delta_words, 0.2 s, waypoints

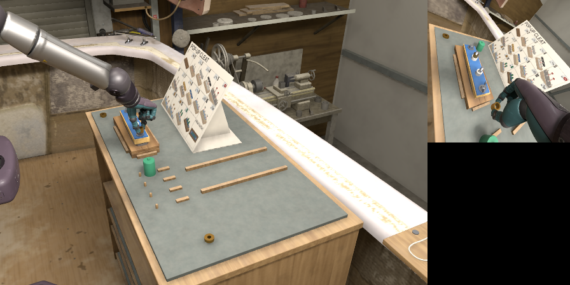R -239 651 1162, -1 100 -1, 40 1 92, 5, tips 15 33 124, 15 62 125, 7 45 63, -10 43 56, -22 42 51. Base. Camera 792, 0 52 85, 100 0 0

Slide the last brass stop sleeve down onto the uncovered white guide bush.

R left 23 up 19 away 77 tipaway 1 ccw 12 close 5t501507498i501492498m500500500r500500500l501499501
